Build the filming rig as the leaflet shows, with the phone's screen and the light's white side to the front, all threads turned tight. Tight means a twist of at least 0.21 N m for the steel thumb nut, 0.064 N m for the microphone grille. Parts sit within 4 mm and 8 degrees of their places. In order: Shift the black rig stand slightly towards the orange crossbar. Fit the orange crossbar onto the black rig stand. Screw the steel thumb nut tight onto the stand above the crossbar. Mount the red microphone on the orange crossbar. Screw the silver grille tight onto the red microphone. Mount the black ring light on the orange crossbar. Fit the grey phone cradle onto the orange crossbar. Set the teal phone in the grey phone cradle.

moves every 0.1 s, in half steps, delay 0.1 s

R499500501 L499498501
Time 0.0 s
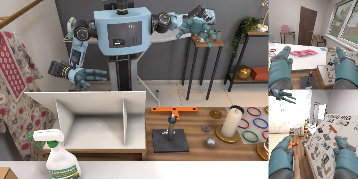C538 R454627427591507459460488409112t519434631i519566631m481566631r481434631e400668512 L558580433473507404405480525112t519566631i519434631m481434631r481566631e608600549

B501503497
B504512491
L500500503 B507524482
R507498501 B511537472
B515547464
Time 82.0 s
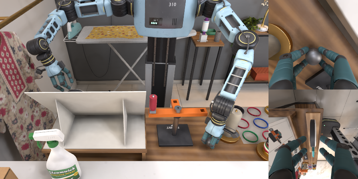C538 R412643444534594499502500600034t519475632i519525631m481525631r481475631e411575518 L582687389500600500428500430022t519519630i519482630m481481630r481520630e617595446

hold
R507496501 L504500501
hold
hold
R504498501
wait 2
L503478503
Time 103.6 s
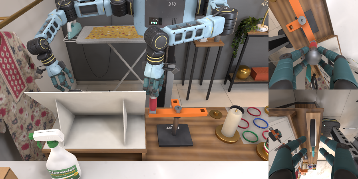C538 R413642444534594499502500600034t519475632i519525631m481525631r481475631e411575518 L516623404500600500440500420020t519518630i519481631m481481630r481519631e584567440

L503498503500654500500
L504498504500654500500
L504498504500654500500
L503498503500654500500
L503498503500656500500
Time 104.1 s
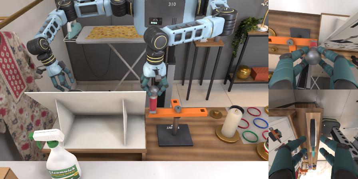C538 R413642444534594499502500600034t519475632i519525631m481525631r481475631e411575518 L516623405500600500401500516020t519518630i519481630m481481630r481519631e584568440

L503498503501656501500
L503498503501656501500
L503498503501654501500
L503498503500654500500
L503498503500654500500
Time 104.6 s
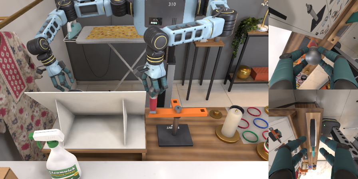C538 R413642444534594499502500600034t519475632i519525631m481525631r481475631e411575518 L515623405500600500469500595020t519518630i519481630m481481630r481519631e584568440

L503498503500654500500
L503498503501652501500
L503498503501640501500
L503498503501620501500
L503498503500582500500
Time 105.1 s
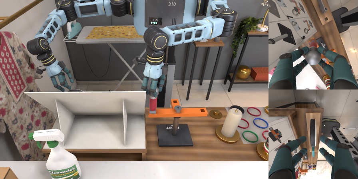C538 R413642444534594499502500600034t519475632i519525631m481525631r481475631e411575518 L515624405500600500568500574020t519518630i519481630m481481630r481519631e584569440

hold
hold
hold
hold
hold
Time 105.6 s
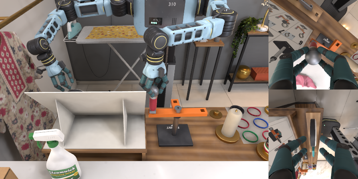C538 R413642444534594499502500600034t519475632i519525631m481525631r481475631e411575518 L515624405500600500585500553020t519518630i519481630m481481630r481519631e584569440

L504498504500502500500t500497499i500507498m500507498r500492498
Lt500499500i500499500m500501500r500501500
Lt500502500i500498500m500498500r500502500
L503498503500498500500t500504500i500496500m500496500r500504500
L503498503500492500500t500505500i500496500m500496500r500504500
L503498503499478501500t500503500
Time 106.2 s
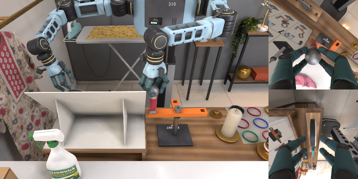C538 R413642444534594499502500600034t519475632i519525631m481525631r481475631e411575518 L516623405500600500585500553029t519522630i519477631m481477631r481523631e584569440

L503500503499438501500m500498500
L503500503499396501500t500501500i500498500r500502500
L503500503500366500500t499502501m500498500
L503498503500354500500t499502501i500498500
L503498503500348500500
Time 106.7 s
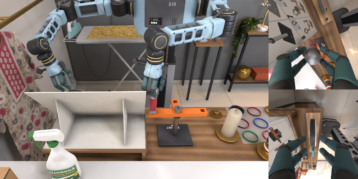C538 R413642444534594499502500600034t519475632i519525631m481525631r481475631e411575518 L516624405500600500532500595035t519525631i519474631m481474631r481526631e584569440

L503498503500348500500t500501500
L503498503500346500500
L503498503499348501500
L503498503499346501500
L503500503499348501500
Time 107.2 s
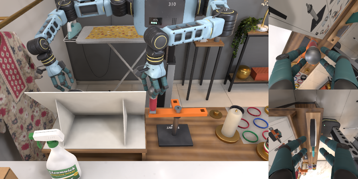C538 R413642444534594499502500600034t519475632i519525631m481525631r481475631e411575518 L516623405500600500432500573036t519526631i519474631m481474631r481526631e584568440

L503500503500346500500
L503500503500348500500
L503498503500348500500
L503498503500350500500t500494500i500506500m500505500r500494500
L503498503500360500500t500499500i500502500m500501500r500498500
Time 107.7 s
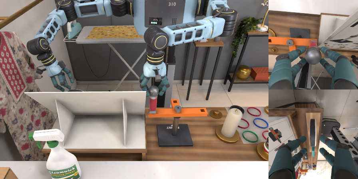C538 R413642444534594499502500600034t519475632i519525631m481525631r481475631e411575518 L516623405500600500403500475034t519525631i519474631m481475631r481525631e584568440

L503498503500380500500t500496499i500507499m500507499r500493499
L503498503500418500500t500495500i500505500m500504500r500495500
L503500503500456500500t500496500
Lt500502501i500499501m500503501r500501501
L503500503500500500500t500499499i500503499m500503499r500497499
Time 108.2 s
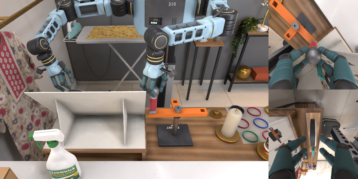C538 R413642444534594499502500600034t519475632i519525631m481525631r481475631e411575518 L516623405500600500432500427026t519521631i519479631m481479631r481520631e584568440

L503500503500526500500t500496499i500507498m500505499r500494498
L503500503500556500500t500496499i500505498m500502499r500495498
L503500503500588500500i500504499
L503498503500612500500m500502499r500496499
L503498503500626500500i500505499m500503499
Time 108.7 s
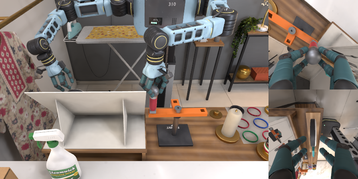C538 R413642444534594499502500600034t519475632i519525631m481525631r481475631e411575518 L515623405500600500408500460024t519520631i519480631m481480631r481519631e584568440

L503498503500632500500t500497499m500504499r500495499
L503500503500636500500i500506498
L503500503501636501500
L503500503501636501500
L504498501500636503500
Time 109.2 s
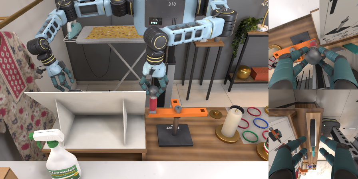C538 R413642444534594499502500600034t519475632i519525631m481525631r481475631e411575518 L515624405500600500414500551024t519520630i519480631m481480630r481519631e584569440

L504498501499636501500
L503498503499636501500
L503498503500634500500t500498500i500505499m500503499
L503498503500632500500i500504499m500502499r500496499
L503498503500622500500t499499500i500505499
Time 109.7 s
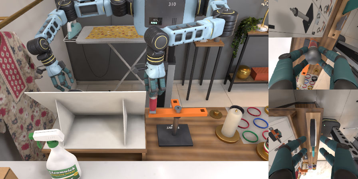C538 R413642444534594499502500600034t519475632i519525631m481525631r481475631e411575518 L516623405500600500492500600024t519520631i519479631m481482630r481519631e584569440

L503500503500606500500m500501500
L503500503500572500500
L503500503500540500500
Lt500498499i500507498
Lm500503499r500496499
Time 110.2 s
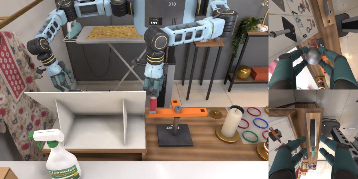C538 R413642444534594499502500600034t519475632i519525631m481525631r481475631e411575518 L516624405500600500540500592024t519520631i519479631m481481630r481519631e584569440

Lt500498499i500508498r500495498
hold
L502498504500506500500i500507498
L502498504500518500500
L502498504500534500500
L502498504500550500500
L503498503500560500500
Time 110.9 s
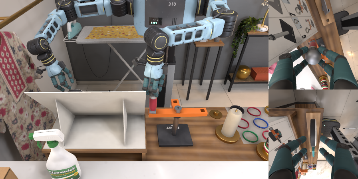C538 R413642444534594499502500600034t519475632i519525631m481525631r481475631e411575518 L516624405500600500550500587023t519519630i519479631m481482630r481519630e584569440

L503498503500564500500
L502498504500564500500
L502498504499558501500
L503498503499544501500
L503498503501526501500
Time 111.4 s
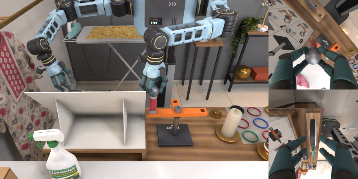C538 R413642444534594499502500600034t519475632i519525631m481525631r481475631e411575518 L516624404500600500581500559024t519520630i519479631m481483630r481518630e585569440

hold
hold
L503498503500502500500
hold
R504500501 Li501506498m501501500r501497499
R509510502 Lt500499500i500502500r500499500
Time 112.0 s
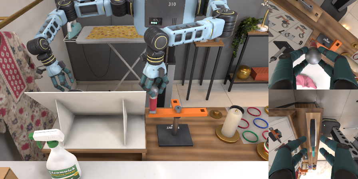C538 R413642444534594499502500600034t519475632i519525631m481525631r481475631e411575518 L515623404500600500585500552024t519520630i519479631m481482630r481519630e584569440

R513524501 Lt500501500i500499500m500499500r500501500
R517538502 Lt500503500i500496500m500497500r500503500
R520546502 Lt500505500i500495500m500495500r500505500
R519544503 L503498503t499507500i500495500m500492500r500507500
R517536502t500506500i500495500m500494500r500505500 L503494503t499505501m500493501
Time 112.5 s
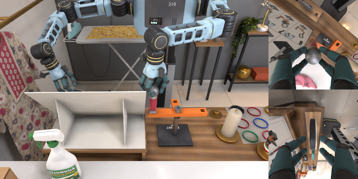C538 R416650444534594499502500600034t519475632i519525631m481525631r481475631e411577517 L516623405500600500585500552034t519525630i519475631m481477630r481524631e584569440

R511522502 L503474503m500496501
Rt500507500i500495500m500494500r500505500 L504450504499496501500t500506501i500494500m500493501r500507501
Rt500507500i500495500m500494500r500505500 L519432506499480501500t500517500i500482500m500482500r500518500
Rt500507500i500495500m500494500r500505500 L537428510497458503500t500528500i500471500m500471500r500529500
Rt500502499i500498500m500494500r500505500 L561448513499428504500t500524500i500475500m500475500r500525500
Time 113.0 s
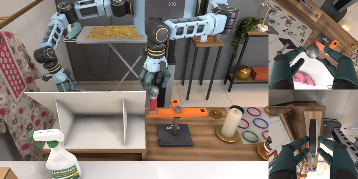C538 R417653444534594499502500600019t519484632i519519632m481518632r481481631e411577516 L517614405499600499580501560070t519544632i519458632m481458632r481542632e587565439

Rt500505498i500494498m500494498r500505498 L583474516499404507500t500514499m500484499
Rt500513494i500481492m500482492r500517493 L593496517500388508500
Rt500521491i500471486m500472485r500528486 L593506517502382510500e605502506
Rt500522489i500468483m500469482r500531483 L589510519503380511500e600504512
L583510519505380513500e593504517
